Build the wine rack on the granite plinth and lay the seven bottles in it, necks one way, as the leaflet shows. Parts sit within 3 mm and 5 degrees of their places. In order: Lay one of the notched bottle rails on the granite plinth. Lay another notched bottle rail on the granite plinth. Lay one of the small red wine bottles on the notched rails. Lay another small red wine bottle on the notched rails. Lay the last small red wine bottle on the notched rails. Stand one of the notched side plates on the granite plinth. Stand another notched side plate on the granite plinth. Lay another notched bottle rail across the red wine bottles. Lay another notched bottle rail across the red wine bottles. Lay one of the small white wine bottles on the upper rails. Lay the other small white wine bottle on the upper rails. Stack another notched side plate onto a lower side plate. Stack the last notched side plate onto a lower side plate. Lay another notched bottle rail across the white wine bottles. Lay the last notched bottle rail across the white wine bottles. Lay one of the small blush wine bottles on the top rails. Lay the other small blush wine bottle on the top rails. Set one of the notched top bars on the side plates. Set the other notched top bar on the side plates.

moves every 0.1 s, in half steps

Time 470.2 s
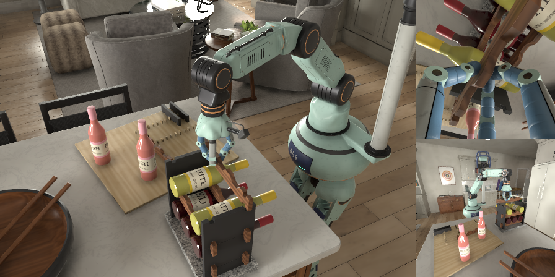C537 R501669452502600495409500458005t500485645i505507642m495507641e561609517

hold
hold
hold
R500500500498500501500
R500502500
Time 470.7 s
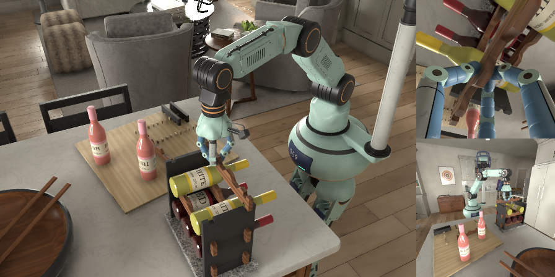C537 R501669452502600494409499458005t500485645i505507642m495507641e561609518

R500504500
R500508500
R500510500
R500510500
R500510500
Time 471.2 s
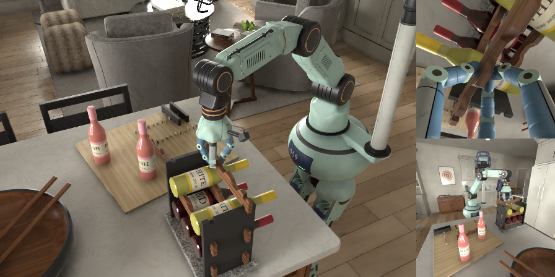C537 R501671452502600494409499458005t500485645i505507642m495507641e562609518

R500510500
R500510500
R500510500
R500510500
R500508500
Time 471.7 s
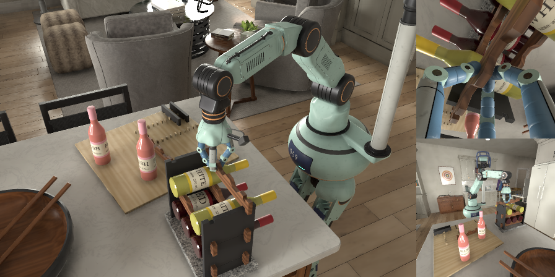C537 R501674452502600494409499458005t500485645i505507642m495507641e561609518

R500508500
R500500500
hold
hold
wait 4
R500500500499498498500
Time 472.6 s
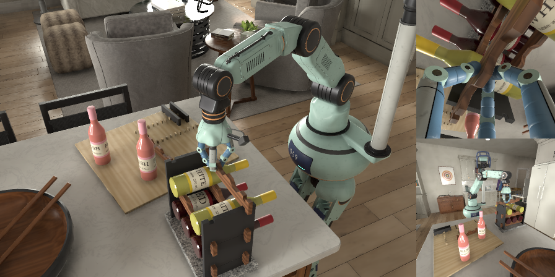C537 R501674452502600494409499458005t500485645i505507642m495507641e561609518

R501500502501498497500
R498500501502500499500
R497500499500502500500
R499500498
hold
R501500497
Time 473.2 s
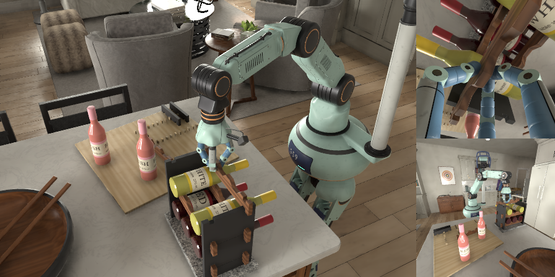C537 R501674452503600494409500458005t500485645i505507642m495507641e561609518

R502500499
R502502499500498500500
hold
R501500502
R499500503
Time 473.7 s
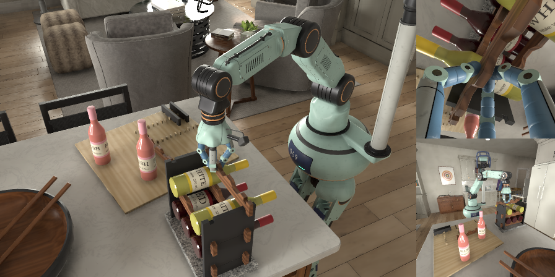C537 R501675452503600495409500458005t500485645i505507642m495507641e561609518

hold
R500502500
R500506500
R500510500
R500500500
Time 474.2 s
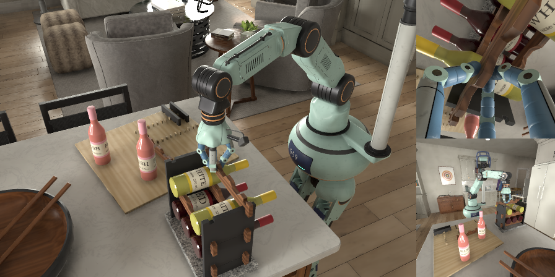C537 R501675452503600494409500458005t500485645i505507642m495507641e561609518

hold
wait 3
Rt500525485i477483479m522483480
Rt500512494i489492492m511492492
Rt500499500i500500501m500500501
Rt500497500i502501500m498501500
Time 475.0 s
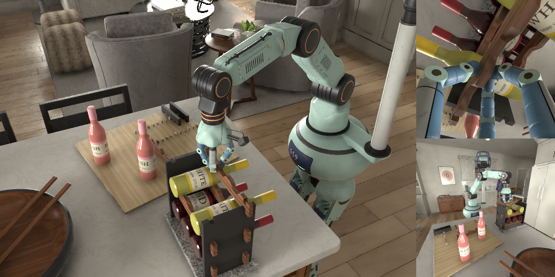C537 R501675452503600494409500458008t500483645i507508643m494508642e561609518

Rt500497500i502501500m498501500
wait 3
Rt500502500
hold
hold
Rt500501499m499500499
Ri501500499
Rt500500499
Rt500499499i502501499m498501500
Ri502501501m499501501
Rt500499500i501501501
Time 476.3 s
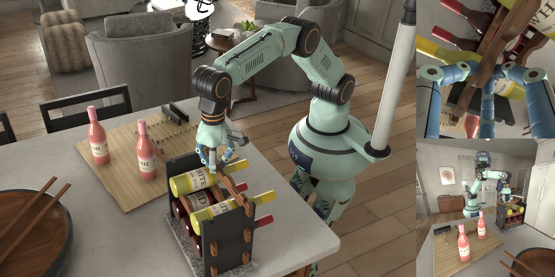C537 R501675452503600494409500458015t500481644i510510642m491510642e561609518

Rt500499501i503501502m496501502
Rt500497502i506501503m493501503
Ri508502503m492502503
Rt500497501i507502503m493502503
Ri505501502m495501502
Ri503501501m496501501
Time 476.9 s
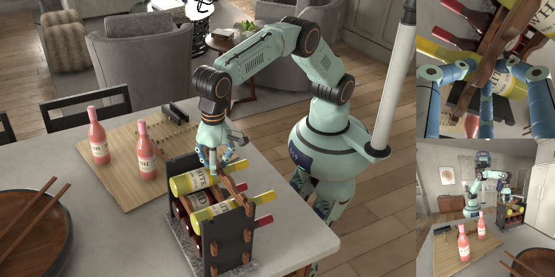C537 R501675452503600494409500458028t500477646i518512646m482512646e561609518

R500484500
R500462500t500499500
R496442508i501500500
R489430522500498500500
R474438547501496502500
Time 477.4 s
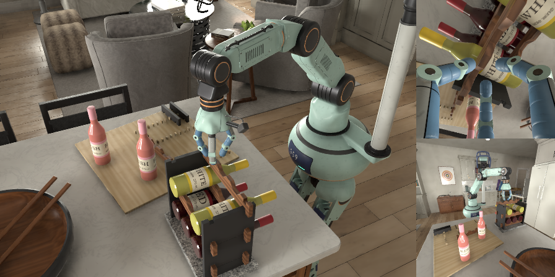C537 R500663454503600494410500457031t500476646i520512646m480512646e561609519

R461460573503494501500
R454484588503494501500
R450500590503494501500
R449512588503494501500
R447520585503492501500
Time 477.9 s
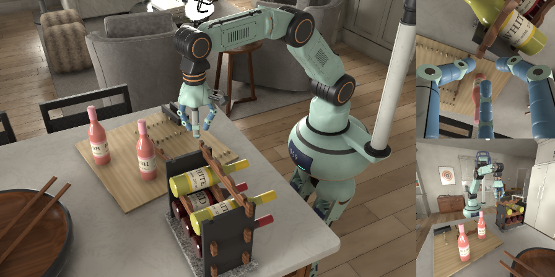C537 R489659474502600496412500453032t500476646i520512646m480512646e558605529

R445530582504492502500
R442538579502494503500
R446544576501494502500
R447548575503494501500
R448554572
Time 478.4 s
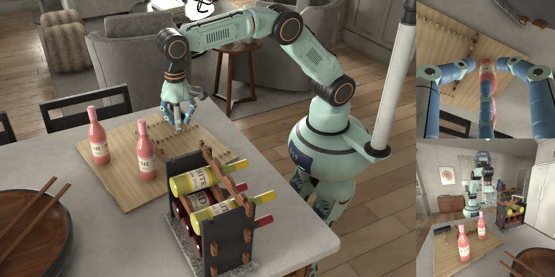C537 R474668496501600497415500447032t500476646i521512646m480512646e551607536

R451558570501496502500
R456560569502496503500
R458562570502496503500
R460568569501496502500
R463572567503496501500
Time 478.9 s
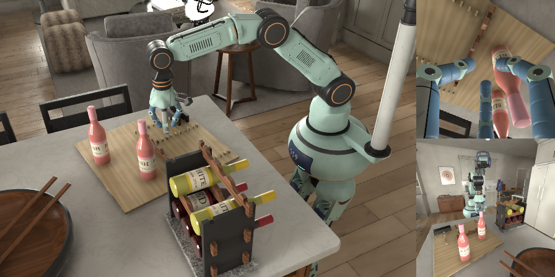C537 R460687517500600499418500443032t500476646i521512646m480512646e542613543

R469576560
R473582555501498502500
R478584542
R485582527501498502500
R491568516
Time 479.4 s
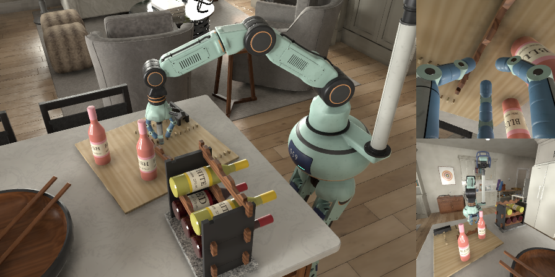C537 R453707529500600500419500442032t500476646i521512646m480512646e535621547

R496550508
R499530503
hold
hold
hold
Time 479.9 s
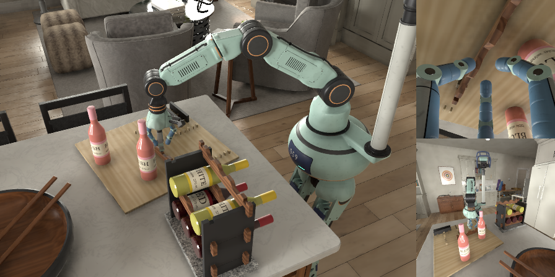C537 R453716531500600500419500442032t500476646i521512646m480512646e533623547

hold
R500522500499500498500
R499544498
R499554498
R502556499
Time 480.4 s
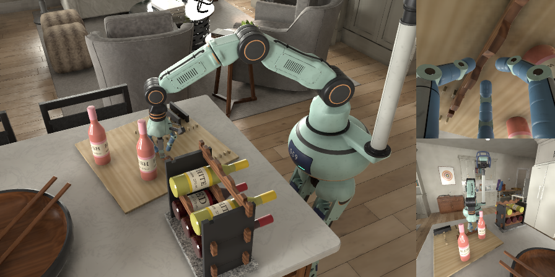C537 R452724531501600500419500442032t500476646i521512646m480512646e531627547

R502548499
R500536500
R500518500
hold
hold
R500500500
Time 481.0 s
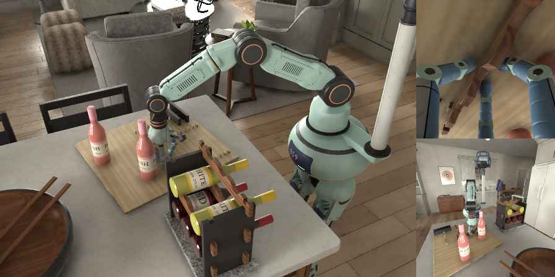C537 R453732531500600500419500442032t500476646i521512646m480512646e529630546

Rt500505500i495497500m504497500
Rt500511500i490494500m509494500
Rt500511500m509494500
Rt500506497i491495495m508495496
Rt500514491i482489486m518490487
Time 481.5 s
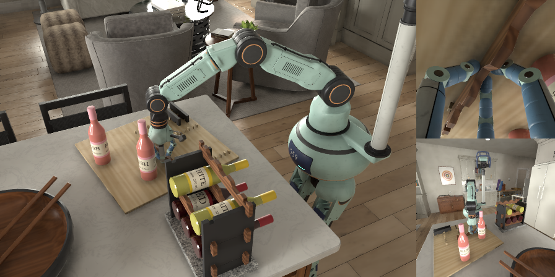C537 R453732531500600500419500442015t500483647i512508646m487508646e529630546

Rt500524483i473483476m527484476
R500496500t500526483i478484480m523484480
R500476500t500527482i477484478m522484479
R499456503t500526483m522484479
R504442517
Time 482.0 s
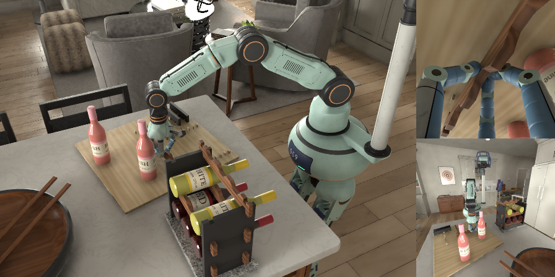C537 R453725531500600500419500441006t500485644i505507641m495507641e530628547

R511438534
R516432555
R519430570501502497500
R522430575501504497500
R523432576502504499500
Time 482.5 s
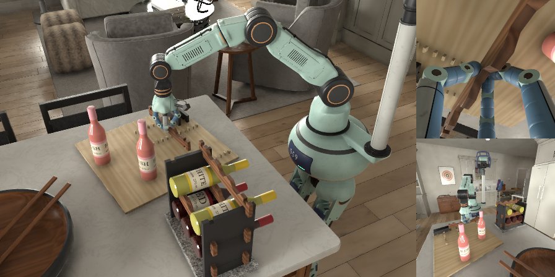C537 R457707548501600500418500443005t500485644i505507641m495507641e538616555

R522430577
R522432577502502499500
R522434577501504497500
R523432579
R522434577502504499500
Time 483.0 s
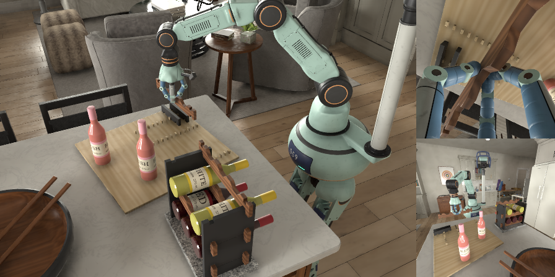C537 R463689569501600500416501445005t500485644i505507641m495507641e546606564

R523434576
R522434577502502499500
R523434579500504500500
R523434579
R523434579502502499500
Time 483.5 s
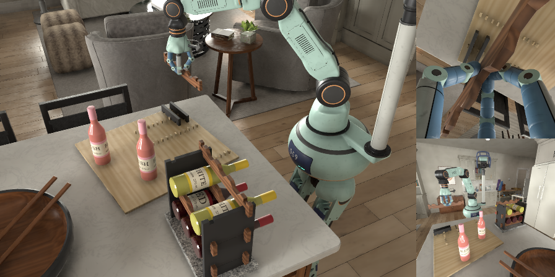C537 R469670591501600500415500447005t500485644i505507641m495507641e553601572

R522436577502504499500
R522436577501504497500
R519440574
R517448564502502499500
R514458549
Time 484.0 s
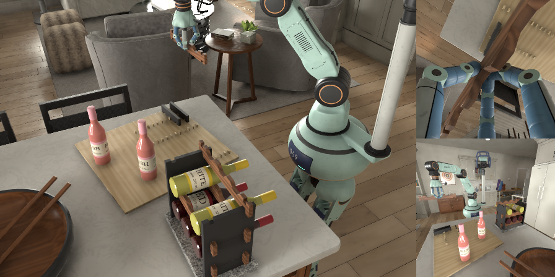C537 R475655610502600500414502450005t500485644i505507641m495507641e555601579

R509470535502502499500
R505486518
R502496506i477483478
hold
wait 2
B500501500
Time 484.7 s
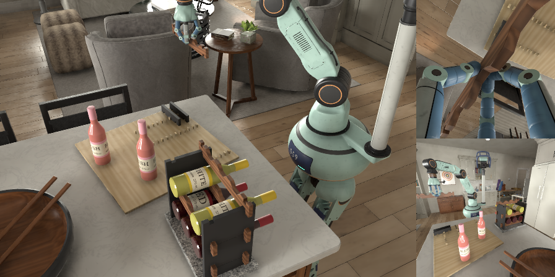C537 R476652614502600501413502450005t500485644i505507641m495507641e555602582

B500503500
B500505500
B500507500
B500509500
B500511500
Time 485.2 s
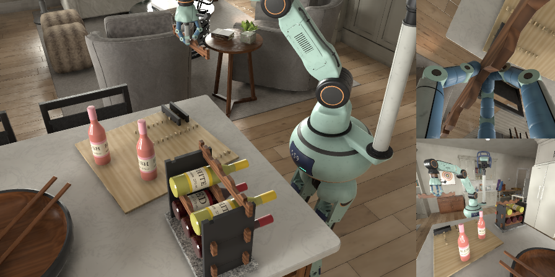C537 R477652611502600501413502450005t500485644i505507641m495507641e556602579

B500513500
B500515500
B500517500
B499519500
B499521500
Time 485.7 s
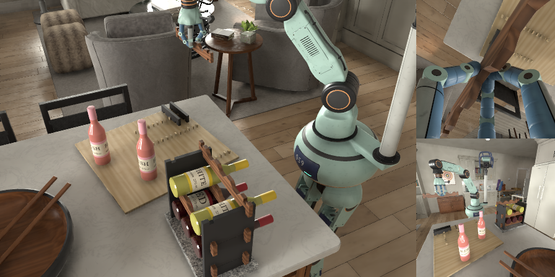C537 R481652603502600501413502450005t500485644i505507641m495507641e560602571

B500523500
B500525500
B500526500
B500527500
B500529500
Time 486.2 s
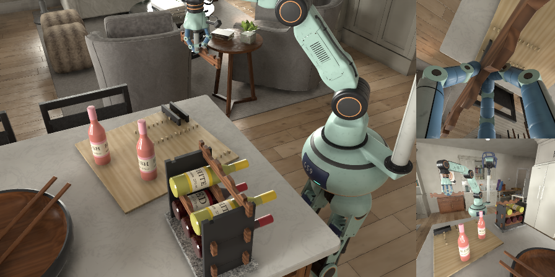C537 R486652592502600501413502450005t500485644i505507641m495507641e566602559

B499531500
B499532500
B500533500
B500534500
B499535500
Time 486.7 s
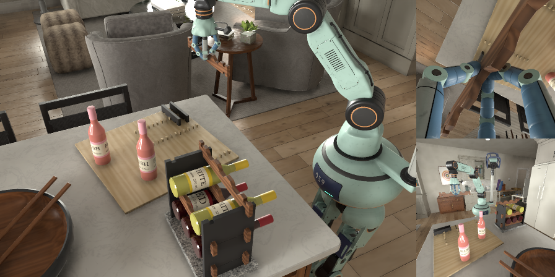C537 R494652575502600501413502450005t500485644i505507641m495507641e573602543

B499536501
B500538501
B500538500
B500539500
B499539500
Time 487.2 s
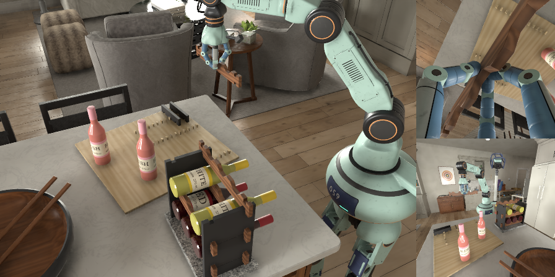C537 R503652557502600501413502450005t500485644i505507641m495507641e582602525

B499540500
B500540500
B500540500
B500541500
B499541500
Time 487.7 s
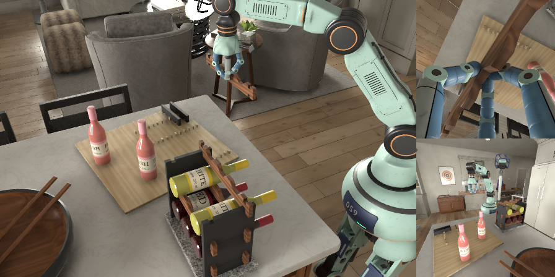C537 R512652539502600501413502450005t500485644i505507641m495507641e592602505

B499541500
B499541500
B500540500
B500540500
B500539500
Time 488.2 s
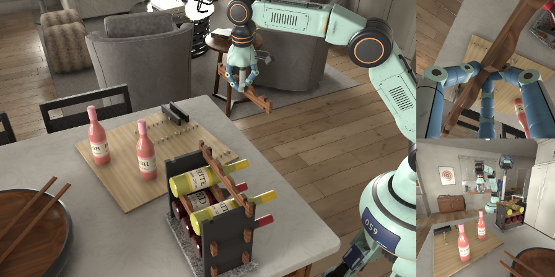C537 R523652517502600501413502450005t500485644i505507641m495507641e602602486

B499539500
B499538500
B500537500
B500537500
R497500499 B500536500
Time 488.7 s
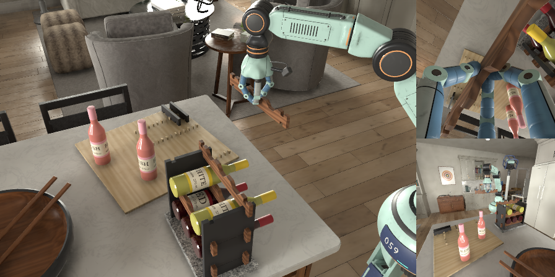C537 R532652499502600501413502450005t500485644i505507641m495507641e611602467

B499535501
B499533501
B499532500
B500531500
B500530500
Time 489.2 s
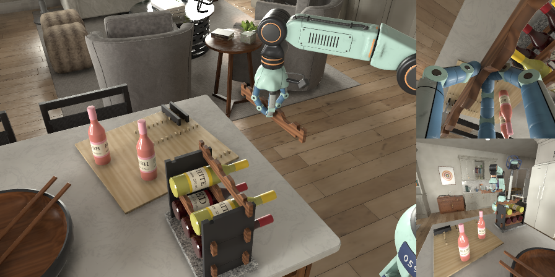C537 R539652484502600501413502450005t500485644i505507641m495507641e619602451

B500528500
B500526500
B500525500
B500523500
B499522500
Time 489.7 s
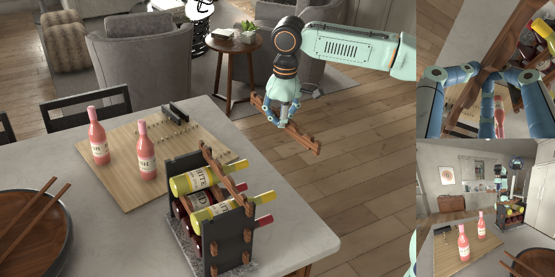C537 R545652471502600501413502450005t500485644i505507641m495507641e625602438

B499520500
B500518500
B500516500
B500514500
B500512500
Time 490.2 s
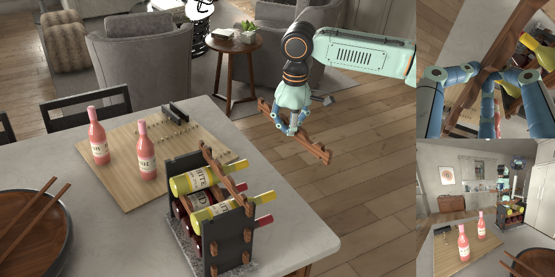C537 R550652461502600501414502450005t500485644i505507641m495507641e629602430

B500510500
B500508500
B500505500
B500503500
hold
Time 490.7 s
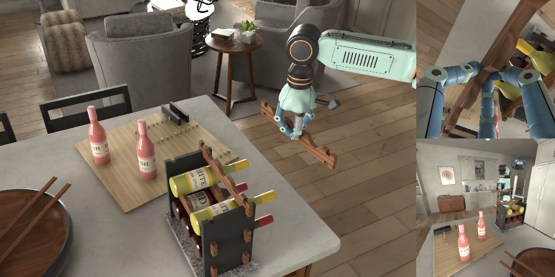C537 R552652458502600501414502450005t500485644i505507641m495507641e631602426

B504501500
B514501500
B526501500
B537501500
B547502500
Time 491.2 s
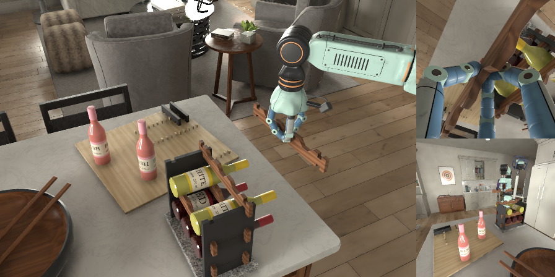C537 R544652453502600501413502450005t500485644i505507641m495507641e622602421

B555502500
B560502500
B564502501
B566502501
B565502500
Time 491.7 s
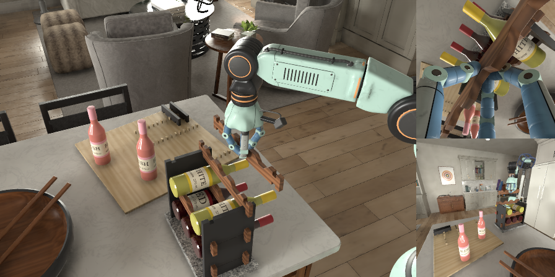C537 R514652438502600501414502450005t500485644i505507641m495507641e593602406

B562502500
B558502500
B550502500
B542501500
B532501500
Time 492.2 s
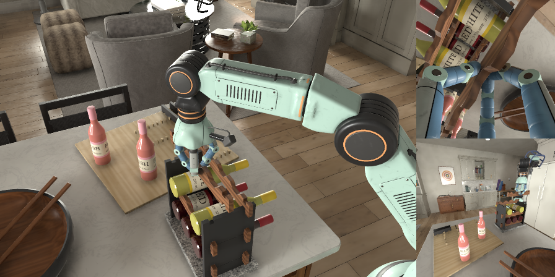C537 R487652423502600501414503450005t500485644i505507641m495507641e567602392

B521501500
B509500500
hold
hold
hold
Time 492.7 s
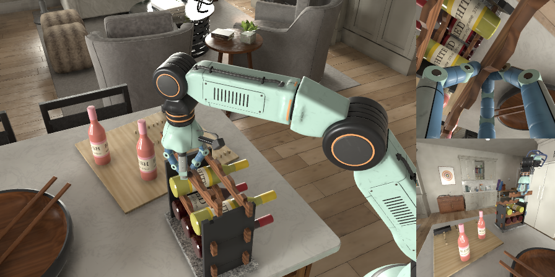C537 R483652421502600501414502450005t500485644i505507641m495507641e562602390

hold
hold
hold
hold
R504508517500504500500
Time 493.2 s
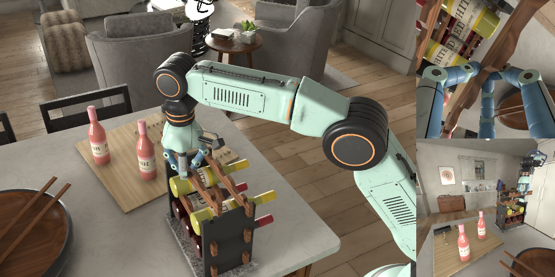C537 R483652421502600501414502450005t500485644i505507641m495507641e562602390

R505518533502510499500
R505524550502512499500
R503528554502510499500
R503530539
R501530519
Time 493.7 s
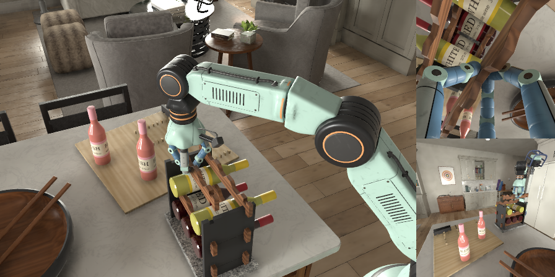C537 R484659433503600501410504457005t500485644i505507641m495507641e560604395

R500516507
R499504503
hold
hold
R497512499498500501500
